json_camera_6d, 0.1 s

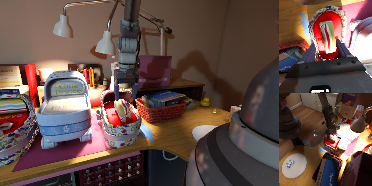R -63 18 612, -8 92 39, -92 8 -37, 68. Camera 373, 2 -97 -26
{"arm": {"position": [-0.063, 0.018, 0.612], "rotation": [0.374, 0.388, -0.842, -0.924, 0.077, -0.374], "gripper": 0.068}}

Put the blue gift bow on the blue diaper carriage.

{"arm": {"position": [-0.018, 0.001, 0.598], "rotation": [0.228, 0.391, -0.892, -0.973, 0.047, -0.228], "gripper": 0.068}}
